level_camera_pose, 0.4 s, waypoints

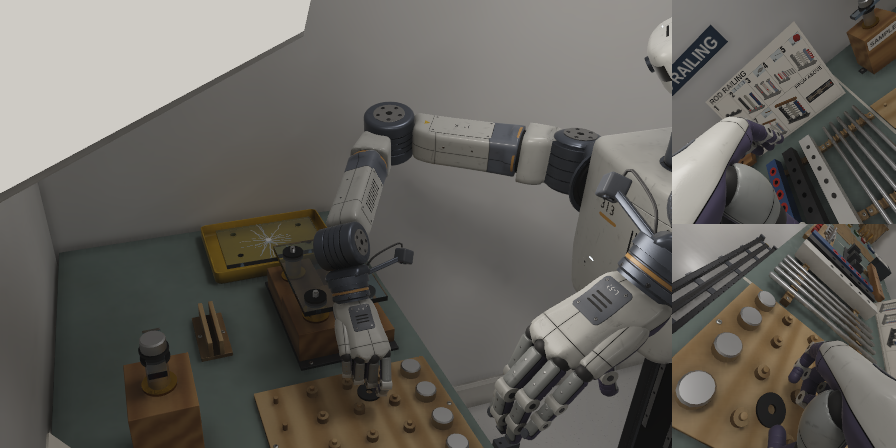R 59 762 814, 0 100 0, 31 0 -95, 30, tips 15 16 107, 16 78 108, 6 43 74, -10 40 66, -21 39 60. L 209 460 470, 0 100 0, 96 0 30, 96, tips 15 12 123, 21 -106 124, 4 -106 125, -13 -107 122, -28 -104 102. Base. Camera 1596, 0 50 87, 100 0 0
R515690454500600500531500405030t500500500i500500500m500500500r500500500l500500500 L552615367500600500596500530096t500500500i500500500m500500500r500500500l500500500 B500500500

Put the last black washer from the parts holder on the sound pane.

R515697454500600500531500405030i500501500
